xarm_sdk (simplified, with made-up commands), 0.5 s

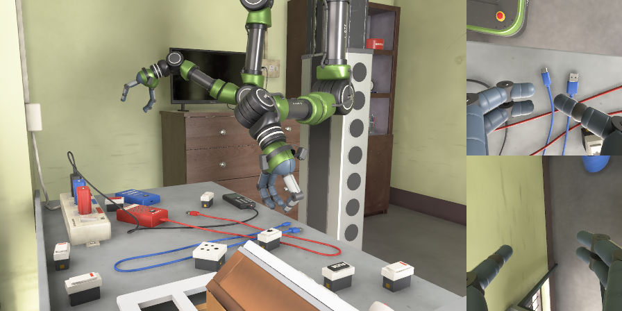R 504 -488 981, 43 -27 -86, -90 -9 -42, 82, tips 0 -50 146, 12 49 147, -12 49 147. L 355 406 758, -12 -1 -99, -6 100 0, 21, tips 0 20 129, 12 -19 130, -12 -19 130. Base. Camera 782 1070 1003, -42 -90 -16, -91 42 0
right.set_servo_cartesian([503.9, -488.0, 981.2, -153.8, -16.2, -92.2])
right.set_gripper_position(550)
right.move_thumb(0.0, -50.0, 145.6)
right.move_index(11.5, 48.7, 146.8)
right.move_middle(-11.5, 48.5, 146.6)
left.set_servo_cartesian([355.4, 405.5, 757.9, 179.9, -6.7, -176.3])
left.set_gripper_position(143)
left.move_thumb(0.0, 19.6, 129.1)
left.move_index(11.5, -18.8, 130.3)
left.move_middle(-11.5, -18.8, 130.4)
base.move(0.0, 0.0, 0.0)

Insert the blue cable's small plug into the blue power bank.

right.set_servo_cartesian([503.8, -488.0, 981.3, -153.8, -16.2, -92.2])
right.set_gripper_position(554)
right.move_thumb(0.0, -50.3, 145.6)
right.move_index(11.5, 49.1, 146.8)
right.move_middle(-11.5, 49.5, 146.6)
left.set_servo_cartesian([349.1, 408.9, 733.9, 179.9, -6.8, -159.4])
left.set_gripper_position(141)
left.move_thumb(0.0, 19.6, 129.0)
left.move_index(11.5, -19.1, 130.4)
left.move_middle(-11.5, -18.9, 130.3)
base.move(0.0, 0.1, 0.0)
